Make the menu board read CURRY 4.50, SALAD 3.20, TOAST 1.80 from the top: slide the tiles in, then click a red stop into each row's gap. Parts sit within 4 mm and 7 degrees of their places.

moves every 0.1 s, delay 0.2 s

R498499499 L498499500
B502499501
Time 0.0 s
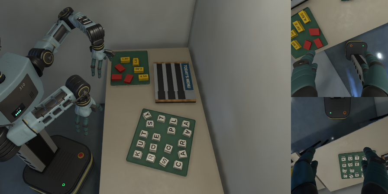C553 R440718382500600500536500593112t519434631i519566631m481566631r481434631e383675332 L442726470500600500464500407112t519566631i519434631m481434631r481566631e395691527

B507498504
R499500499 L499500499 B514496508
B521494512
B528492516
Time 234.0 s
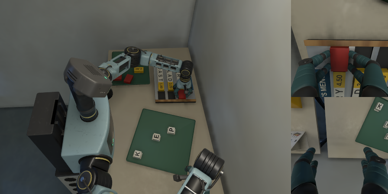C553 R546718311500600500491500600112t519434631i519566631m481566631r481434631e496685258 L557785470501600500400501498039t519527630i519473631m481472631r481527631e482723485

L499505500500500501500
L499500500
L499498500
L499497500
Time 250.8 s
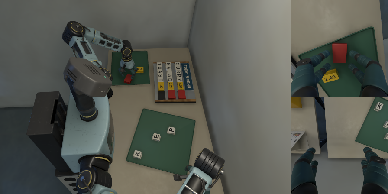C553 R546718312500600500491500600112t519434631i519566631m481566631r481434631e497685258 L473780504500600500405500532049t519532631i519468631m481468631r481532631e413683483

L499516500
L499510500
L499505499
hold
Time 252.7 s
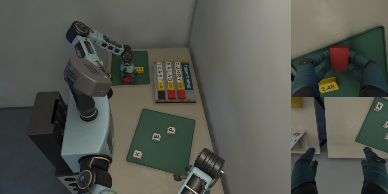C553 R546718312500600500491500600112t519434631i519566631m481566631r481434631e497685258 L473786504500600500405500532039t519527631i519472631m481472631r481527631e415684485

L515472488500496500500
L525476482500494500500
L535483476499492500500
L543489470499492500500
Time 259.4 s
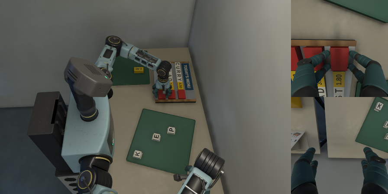C553 R546718312500600500491500600112t519434631i519566631m481566631r481434631e496685258 L526782469500600500400500498045t519530630i519469631m481469631r481530631e455713496

L477464509t500501500
L467467513
L456472517
L448477520
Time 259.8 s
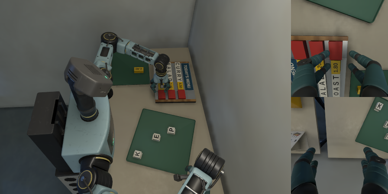C553 R546718312500600500491500600112t519434631i519566631m481566631r481434631e496685258 L520770472501600500400501498046t519531630i519469631m481469631r481531631e447705497

L448483520t500500501
L453489517
L465494513
L475497509
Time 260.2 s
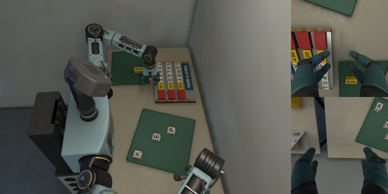C553 R546718312500600500491500600112t519434631i519566631m481566631r481434631e496685258 L503764478501600500400501498046t519531631i519469631m481469631r481531631e430691493

L486498505
hold
hold
hold
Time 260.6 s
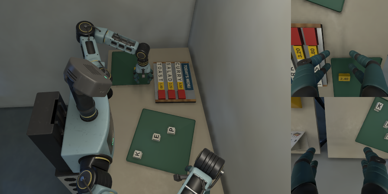C553 R546718312500600500491500600112t519434631i519566631m481566631r481434631e497685258 L497763480500600500400500498046t519531631i519469631m481469631r481531631e424687490

hold
hold
hold
hold
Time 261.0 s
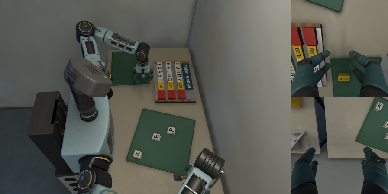C553 R546718312500600500491500600112t519434631i519566631m481566631r481434631e497685258 L497763480500600500400500498046t519531631i519469631m481469631r481531631e424687490

hold
hold
hold
hold
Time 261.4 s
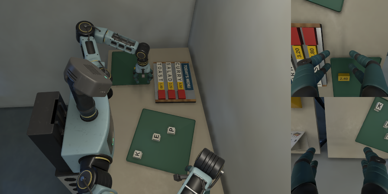C553 R546718312500600500491500600112t519434631i519566631m481566631r481434631e497685258 L497763480500600500400500498046t519531631i519469631m481469631r481531631e424687490

done
